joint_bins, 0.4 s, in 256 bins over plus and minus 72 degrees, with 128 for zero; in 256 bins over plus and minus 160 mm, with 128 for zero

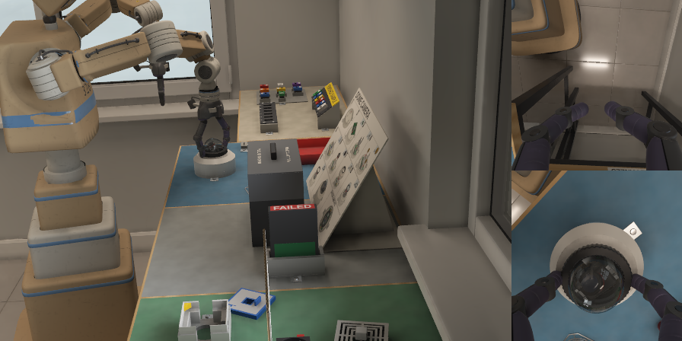R joints 108 5 -115 76 -71 20 125, 448 -127 833, -1 0 -100, 80 59 -1, 73, tips 0 -45 146, 0 44 147. L joints 125 52 -121 123 -75 13 63, 334 339 867, 0 0 -100, 9 100 0, 17, tips 0 17 146, 0 -17 147. Torso joints 411. Base. Camera 229 -2093 1526, 16 92 -36, 98 -19 -6

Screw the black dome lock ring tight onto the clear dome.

127 128 130 128 127 127 178 117 128 128 128 128 128 128 128 128 128 128 128 128 128 36 128 128 128 128 128 128 127 128 128 128
